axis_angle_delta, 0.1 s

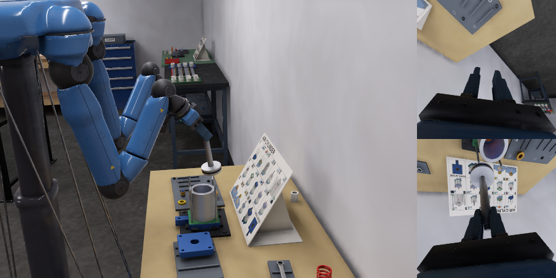R 457 -15 372, 59 24 -77, -34 94 4, 19. L 381 469 336, 40 33 -85, -64 77 0, 28. Base. Camera 281 -1434 843, 12 94 -32, 99 -14 -3

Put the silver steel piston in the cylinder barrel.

right position: -0.1 0.0 0.2; rotation: 0.05 -1.00 0.01 0.7; gripper: 0.0
left position: -0.1 0.0 0.0
base: 0.0 0.3 -0.3
